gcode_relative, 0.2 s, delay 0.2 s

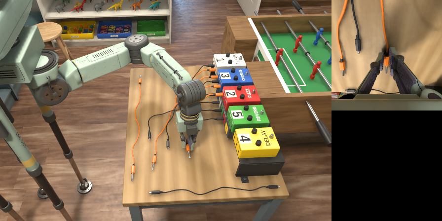R 707 -160 29, 0 -5 -100, 100 7 0, 12. Base. Camera 583 -745 843, 5 68 -73, 100 -8 0

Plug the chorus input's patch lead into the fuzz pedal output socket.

G91 G1 X-0.4 Y1.1 Z32.8 A0.0 B-0.2 C13.3 S0.0
